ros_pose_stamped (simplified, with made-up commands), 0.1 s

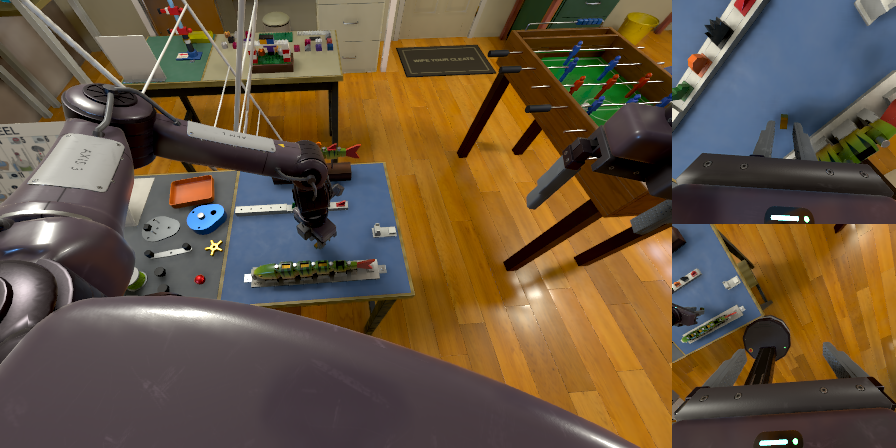R 386 -219 1229, 0 0 -100, 0 -100 0, 110. L 428 174 838, -1 0 -100, -48 -88 0, 25. Base. Head 18 59. Camera 120 20 1498, 49 16 -86, 30 -95 0
right_pose: {position: {x: 0.3863, y: -0.2190, z: 1.2287}, orientation: {x: -1.000, y: 0.000, z: 0.001, w: 0.000}}
right_gripper: {position: 0.1100}
left_pose: {position: {x: 0.4282, y: 0.1741, z: 0.8380}, orientation: {x: -0.969, y: 0.247, z: 0.004, w: 0.001}}
left_gripper: {position: 0.0250}
base: {forward: 0.0000, left: 0.0000, turn_left: 0.000}
head: {pan: 0.307, tilt: 1.028}

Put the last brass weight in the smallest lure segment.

right_pose: {position: {x: 0.3865, y: -0.2189, z: 1.2286}, orientation: {x: -1.000, y: 0.000, z: 0.001, w: 0.000}}
left_pose: {position: {x: 0.4291, y: 0.1740, z: 0.8343}, orientation: {x: -0.970, y: 0.243, z: 0.004, w: 0.000}}
